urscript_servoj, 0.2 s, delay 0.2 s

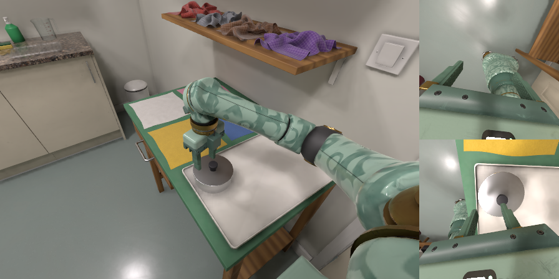R joints 57 41 -47 105 119 -141 88, 471 -247 945, 0 0 -100, 24 -97 0, 51. L joints 65 59 -77 138 105 -112 113, 319 217 914, 1 -1 -100, 0 -100 1, 110. Torso joints 335. Base. Head -33 42. Camera 136 -46 1378, 62 -40 -67, -54 -84 0
servoj([0.9922, 0.7231, -0.8117, 1.8269, 2.0771, -2.4617, 1.5381]) # right
rq_move(138) # right
servoj([1.1390, 1.0252, -1.3396, 2.4028, 1.8301, -1.9507, 1.9717]) # left
rq_move(0) # left
set_torso([0.335])
set_base([0.000, 0.000, 0.0000])
set_head([-0.5754, 0.7338])

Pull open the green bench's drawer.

servoj([0.9940, 0.7216, -0.8132, 1.8242, 2.0778, -2.4625, 1.5383]) # right
servoj([1.1386, 1.0244, -1.3390, 2.3995, 1.8304, -1.9497, 1.9688]) # left
set_base([0.050, 0.073, -0.1421])
